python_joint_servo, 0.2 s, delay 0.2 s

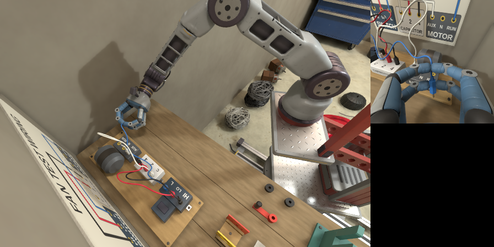R joints -4 52 91 94 65 -59, 964 280 107, 24 93 -29, 97 -21 13, 0, tips 19 -8 132, 18 6 132, -18 13 130, -18 -12 130. Torso joints 395. Base. Camera 614 605 655, 18 -57 -80, -97 -24 -5
arm.servo_j([-0.077, 0.904, 1.583, 1.643, 1.135, -1.023])
arm.gripper.move(0.000)
arm.move_thumb(0.019, -0.008, 0.132)
arm.move_index(0.018, 0.006, 0.132)
arm.move_middle(-0.018, 0.013, 0.130)
arm.move_ring(-0.018, -0.012, 0.130)
torso.move(0.395)
base.move(0.000, 0.000, 0.000)

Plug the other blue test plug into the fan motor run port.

arm.servo_j([-0.105, 1.032, 1.523, 1.890, 1.355, -1.028])
arm.move_thumb(0.019, 0.001, 0.126)
arm.move_index(0.018, -0.007, 0.123)
arm.move_middle(-0.018, 0.004, 0.125)
arm.move_ring(-0.018, -0.003, 0.124)
